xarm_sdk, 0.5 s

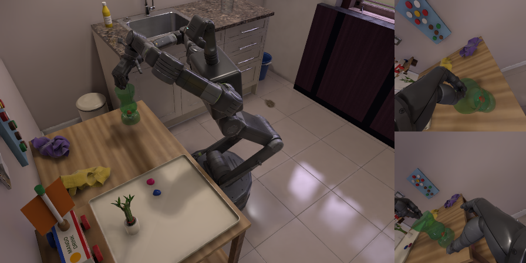R 432 -263 152, 17 95 -27, 98 -17 3, 96, tips 15 -12 123, 21 104 125, 4 107 125, -13 107 122, -28 103 103. L 484 -53 208, 0 0 -100, -86 -50 0, 0, tips 15 -42 124, 24 -51 126, 6 -52 125, -10 -41 60, -21 -41 55. Base. Camera 499 1083 921, -23 -69 -68, -95 32 0
right.set_servo_cartesian([432.2, -262.6, 152.1, 174.2, -74.1, 85.7])
right.set_gripper_position(850)
right.move_thumb(14.7, -12.1, 122.9)
right.move_index(20.6, 104.4, 124.7)
right.move_middle(4.1, 106.8, 125.0)
right.move_ring(-12.7, 107.1, 121.6)
right.move_little(-27.9, 102.9, 103.1)
left.set_servo_cartesian([483.6, -52.7, 207.5, 179.9, 0.2, -59.7])
left.set_gripper_position(0)
left.move_thumb(15.2, -42.5, 123.9)
left.move_index(24.1, -50.7, 125.5)
left.move_middle(6.5, -51.6, 124.7)
left.move_ring(-9.8, -41.0, 60.3)
left.move_little(-21.4, -40.6, 54.5)
base.move(0.0, 0.0, 0.0)

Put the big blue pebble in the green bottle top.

right.set_servo_cartesian([432.2, -262.6, 152.1, 174.5, -74.1, 85.4])
right.move_thumb(14.7, -12.2, 122.9)
right.move_index(20.5, 106.0, 124.8)
right.move_middle(4.2, 106.8, 124.9)
right.move_ring(-12.6, 106.5, 121.7)
right.move_little(-28.2, 104.5, 103.0)
left.set_servo_cartesian([480.5, -8.1, 231.2, 180.0, 0.3, -58.2])
left.set_gripper_position(332)
left.move_thumb(15.0, -16.8, 124.0)
left.move_index(25.1, -72.9, 125.6)
left.move_middle(6.5, -76.8, 125.1)
left.move_ring(-9.8, -41.0, 62.3)
left.move_little(-21.4, -39.4, 58.8)
base.move(0.0, -0.1, 0.0)
